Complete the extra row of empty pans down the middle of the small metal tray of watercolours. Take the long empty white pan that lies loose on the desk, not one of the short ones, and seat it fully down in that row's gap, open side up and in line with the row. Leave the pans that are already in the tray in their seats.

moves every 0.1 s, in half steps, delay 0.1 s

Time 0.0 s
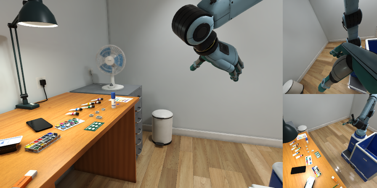C515 R563518403507557582599504489114t518487647i525624648m505625649r485625645l467623622e627444365

hold
Rm500498500
Ri497500500m500477498r500488501l500497501
Ri495500500m500448482r500451492l502474508
Ri494500499m502435454r502430465l507437495
Rm503453449r503440437l509428462
Rm502480463r503472444l505454445
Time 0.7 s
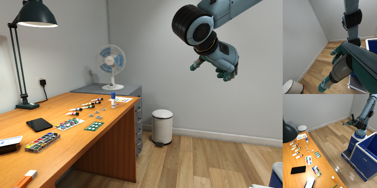C515 R563518403507557582599504489086t518487647i520621649m506562618r486563624l471576627e627444365

Rl502487455
Rm500498492l500502483
Ri499501500m500500495r500500498l501501493
R490502503501504504500t500503501i499498500r500500499l501500497
R473504508503510510500t500507501i500494500
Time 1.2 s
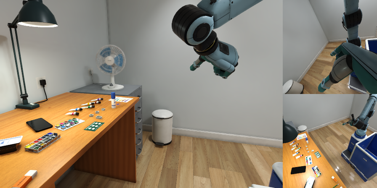C515 R563518403507557582599504489080t518487647i518619649m507552589r488548579l475547572e627444365

R448506516505520517500t500510501i500491500
R427508521508528525500t500511500i500490499
R412512526510534531500t500510500i500490500
R406516529510536532500t500511500i500490498
R407518531510538532500t500510499i500490492
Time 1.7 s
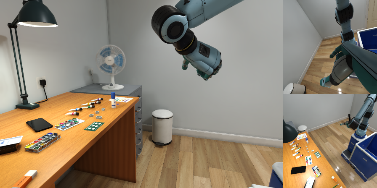C515 R551520406513555582594519472058t518502648i518605649m507552589r488548579l475547571e616446367

R407520531508538533500t500510495i500489486
R409520531508540531500t500511488i501490483
R410520533508540531500t500511483i501491488
R412522532507542529500t501508485i501497494
R413522531505542530500t501506491i501497499
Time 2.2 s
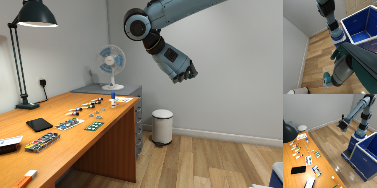C515 R532524413525555580576540449031t519520634i519587630m507552589r488548579l475547571e598454372

R416524533505542528500t501505497i501496500
R418524532503542529500t500503499
R418526534502542527500i500498500
R420526533502544527500t500501500
R422526533501544525500i500499500
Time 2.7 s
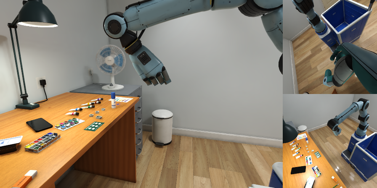C515 R515529419537559572548554431024t519526628i520583630m507552589r488548579l475547571e583464379

R426526532501544525500t500503499i500496499m500500498r500500499l500500499
R428526531499544523500t501502500i499500500m500500499r500500499l500499500
R430528532499546523500i500501500r501500500
R432528532496546522500m500500501r500500501
R434530531496546522500
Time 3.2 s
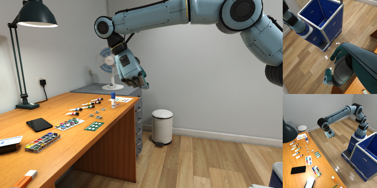C515 R502534424548565559517559421021t520528628i520582629m507552588r488548578l475546571e571475388

R434528531496546522500l500501500
R436528531496546522500
R438528530494548521500
R443530531494548521500
R444530530493548519500
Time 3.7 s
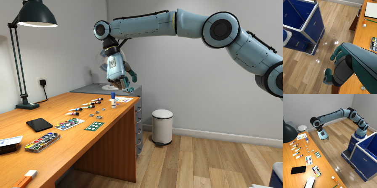C515 R488541430554575538478556420021t520529628i520583630m507552588r488548579l474547571e563487398

R446530529493548519500
R446532529491548519500
R448530529491548519500
R450530528491548519500
R452530528491548519500
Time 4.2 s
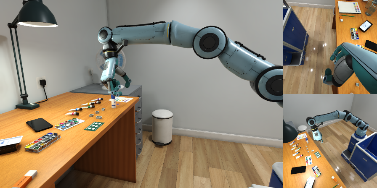C515 R477548434553583515446547430021t520529628i520583630m507552588r488548579l474547571e560496407

R454532527490548520500
R455532525489548518500
R458532526489548518500
R459530523489548518500
R462530525489548518500
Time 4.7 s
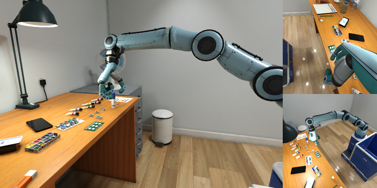C515 R467555439544589492420534450021t520529628i520583630m507552588r488548579l474547571e561498414

R463532522487548519500
R465534522487548519500
R467532521487548519500
R467532521487548519500
R469532520486548517500
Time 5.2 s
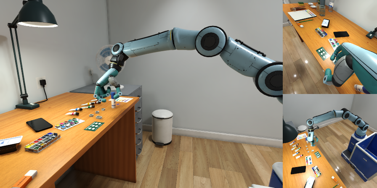C515 R459561442529592473406522475021t520529628i520583630m507552588r488548579l474547571e565495417

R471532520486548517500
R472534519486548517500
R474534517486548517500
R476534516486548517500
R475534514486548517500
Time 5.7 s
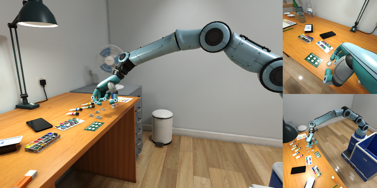C515 R451569446504590456401509509021t520529628i520583630m507552588r488548579l474547571e570491418

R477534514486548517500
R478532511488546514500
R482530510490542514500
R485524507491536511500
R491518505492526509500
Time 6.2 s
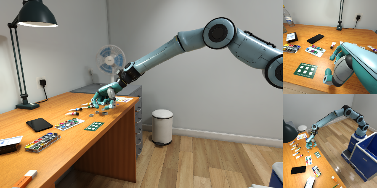C515 R445575448480584450408502539021t520529628i520583630m507552588r488548579l474547571e572488417

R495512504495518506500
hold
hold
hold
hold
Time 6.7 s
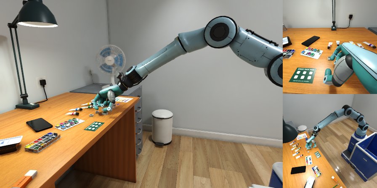C515 R444577449472582450413500549021t520529628i520583630m507552588r488548579l474547571e573487416

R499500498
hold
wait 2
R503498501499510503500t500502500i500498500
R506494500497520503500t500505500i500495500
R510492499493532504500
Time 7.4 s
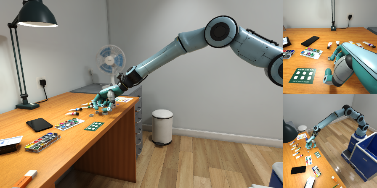C515 R444577449471582451414500551020t520529628i520582630m507552588r488548579l474547571e573487416

R514490498493540504500i500496500e522456470
R518492498494548506500t499498500i500499500e522452464
R521492500495550506500t500503498i501495498m500500498r500500498l501500499
R523492499497552505500t500499500i500499500m501500500r500500499l501500500
R521494502497552503500t500501500m500500501
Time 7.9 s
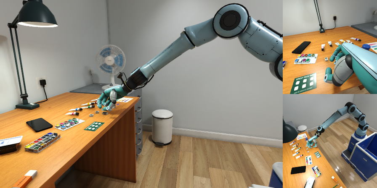C515 R446575449453578458433500574013t520534628i521577629m507552587r488548578l475547571e578479410

R523496501499552503500t501504499i501495499m500500499r500500499l500500499
R523498501498552501500t500501500i500501500m500500501r500500501l500499500
R523498501500552500500i500501500l500500501
R521500502500552500500l500500501
R520500502501552497500
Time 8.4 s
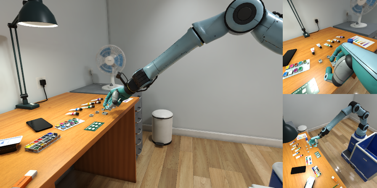C515 R450574451440576477464500593011t520535628i521577629m508552588r488548579l475546571e582476400

R518502503501552497500
R516502503501552496500
R512504505501552496500
R508504506502550493500
R506506506501550491500
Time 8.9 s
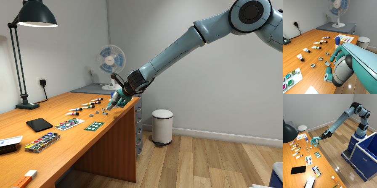C515 R453575453437578500500501600012t520534628i521577629m508552589r488548579l474546571e581476393

R504508505499550490500
R501510504499550490500
R497510503497548490500
R495510504497542490500
R495508504498532492500
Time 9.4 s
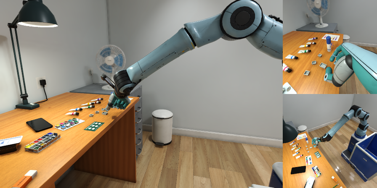C515 R454576455446582520534500594012t520534628i521577629m508552589r488548579l474546571e573481390

R496506501498522494500
R496504501499514496500
R496502501499508498500
hold
hold
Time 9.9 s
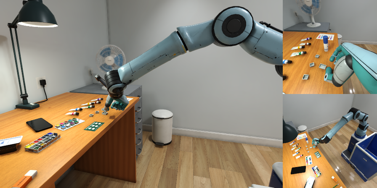C515 R454578456452584525547500588012t520534628i521577629m508552589r488548579l474546571e567486389

hold
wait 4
R493502504
R484504509500502500500
R474512517
R469518520
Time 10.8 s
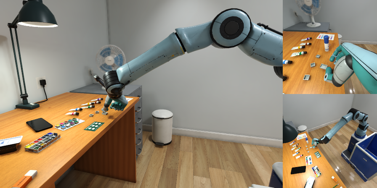C515 R452578456452584526547500588012t520534628i521577629m508552589r488548579l474546571e565487389

R469524520
R474524517
R482524510
R489520506
R494512502
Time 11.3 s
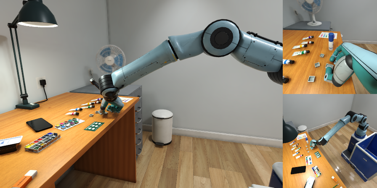C515 R447583460452584526548500588012t520534628i521577629m508552589r488548579l474546571e560494392

R498506501
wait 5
R500500500
hold
hold
Rt500503500i500497500
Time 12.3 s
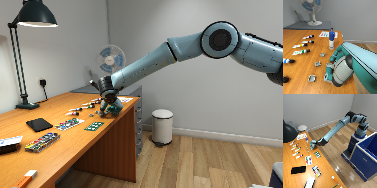C515 R446584460452584526548500588012t520534628i521577629m508552589r488548579l474546571e559495392

R500498500t500505500i500495500
hold
Ri500495500
Ri500495500
Rt500501500i500495500
Rt500499500i500498500
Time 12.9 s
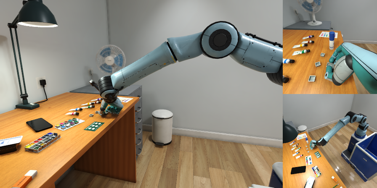C515 R446584460452584526548500588004t520539628i521571630m508552589r488548579l474546571e559495392

Rt500500499i500499499m500500499r500500499l501500499
Rt501502498i501497498m500500496r500500496l501500497
hold
Rt501505499i501496499m500500496r500500496l501500497
Rm500500496r500500496l501500497
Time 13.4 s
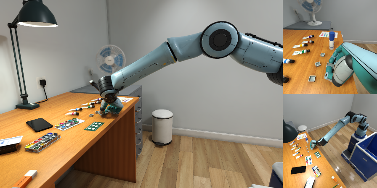C515 R446584460452584526548500588004t521538628i522569630m508552585r488548576l475547569e559495392

Rm500500496
Ri500496498m500500496r500500497l500500497
Rt500504498m500500496r500501497l500501497
hold
R499494498501498502500m500501497
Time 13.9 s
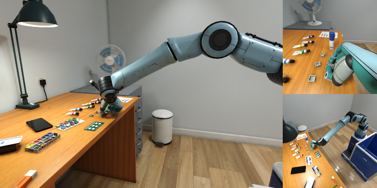C515 R446584460452584526548500588004t521539629i522569630m508552580r489547572l475547565e559495392

R499482496503492503500r499502499l500501499
R497472490505484509500
R495466485507472515500
R491466478508464518500r500501499l500501499
R487468471506458519500
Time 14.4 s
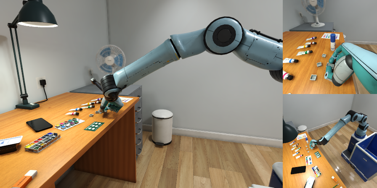C515 R446581459447581524541500591004t521539628i522569630m508553577r488550569l474549563e563491391

R480472462504456520500
R475474455504454520500
R471476448502452518500
R467478441501450516500
R463480436498450513500
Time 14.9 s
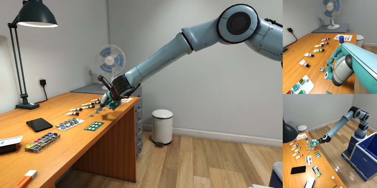C515 R441574451431572508511499599004t521539628i522569630m508553577r488550568l474549562e571484390

R458482433499450511500
R455484430499450509500
R451486425498450507500
R449490424497450505500
R446492423499450503500
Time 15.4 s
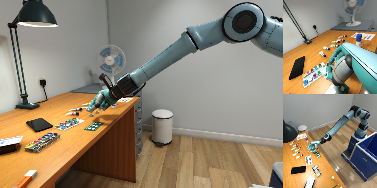C515 R432571435428567483476500597004t521539628i522569630m508553577r488550568l474549562e575483390

R446494421500450500500
R446498421499448498500
R444500423501448497500
R444500428503450495500
R446504429506450494500
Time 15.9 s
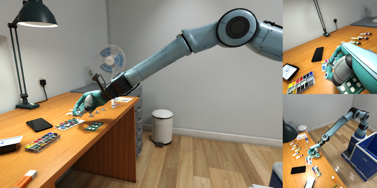C515 R422570418439567459444500583004t521539628i522569630m508553577r488550568l474549562e570487391

R450508434508450491500
R454512439510452491500
R455514445512452490500
R462516451514454491500
R466520458518454490500
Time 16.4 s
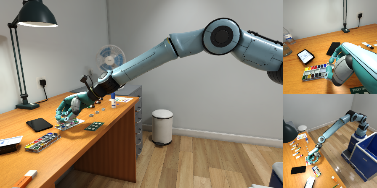C515 R413572404460573445419500559004t521539628i522569630m508553577r488550568l474549562e560494393

R472520465518456492500
R476520472518460492500
R483520480515468493500
R489520487510480497500
R496518493506488498500
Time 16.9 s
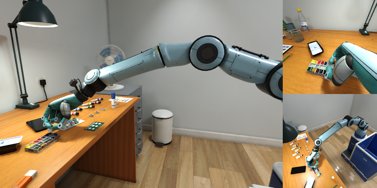C515 R408576397480582446406500535004t521539628i522569630m508553577r488550568l474549562e551506394

R497512497
R499508498
hold
hold
hold
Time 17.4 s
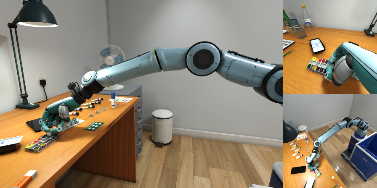C515 R408580396485584448404500527004t521539628i522569630m508553577r488550568l474549562e549509395

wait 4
R501500502
R501502502500498500500
hold
R501504502
R500504500
hold
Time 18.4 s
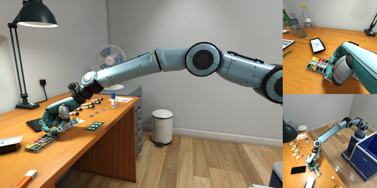C515 R408580396486584447404500527004t521539628i522569630m508553577r488550568l474549562e549510395

R500506500
R500506500
R500506500
R500506500
R500506500
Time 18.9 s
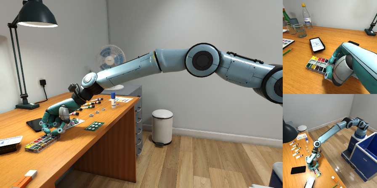C515 R407581396486584447404500527004t521539628i522569630m508553577r488550568l474549562e549510395

R500506500
hold
hold
hold
Rt500503498i501497498
Rt500501499i500499499
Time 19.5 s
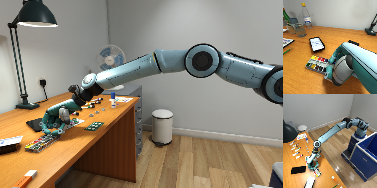C515 R407582396486584447404500527004t521539628i522569630m508553577r488550568l474549562e548511395

R502500499t500499500i500501500
hold
Rt500499500i500502500
Rt500497500i499505500m500499504r500498503l500499502
Rt500498500m500500507r500497504l501497504
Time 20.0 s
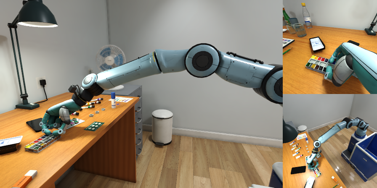C515 R408582396486584447404500527006t521538628i522570630m508553577r488550568l474549562e549511395

Rt500499500m500499508r500498507l501497504
Rm499500507r500500506l500499502
Rt500501500m499500503l500500502
Rm500500503r500500503l500500502
Rm500500502r500500502
